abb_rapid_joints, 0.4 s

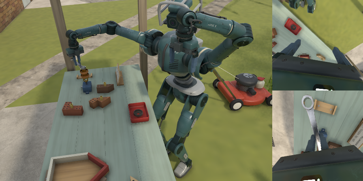R joints 119 60 -118 64 -77 94 95, 502 -506 178, 0 -1 -100, -100 7 0, 17. L joints -8 140 37 86 141 -109 26, 356 310 434, 0 0 -100, 0 100 0, 110. Torso joints 373. Base. Camera 1053 874 919, -50 -65 -57, -77 63 -4
T_ROB_R: MoveAbsJ [119.1,60.3,-118.3,64.3,-76.8,93.6,94.9], vmax, fine, tool0;
T_ROB_R: g_MoveTo 17.1;
T_ROB_L: MoveAbsJ [-7.8,139.9,36.8,85.7,141.1,-109.2,25.6], vmax, fine, tool0;
T_ROB_L: g_MoveTo 110.0;
Set_torso [373.2];
Set_base [0.0,0.0,0.0];

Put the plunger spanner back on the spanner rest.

T_ROB_R: MoveAbsJ [120.2,62.2,-118.4,67.2,-77.3,94.0,101.2], vmax, fine, tool0;
T_ROB_R: g_MoveTo 0.5;
T_ROB_L: MoveAbsJ [-7.7,139.8,36.7,85.8,141.1,-109.3,25.6], vmax, fine, tool0;
Set_base [0.0,-0.1,0.0];
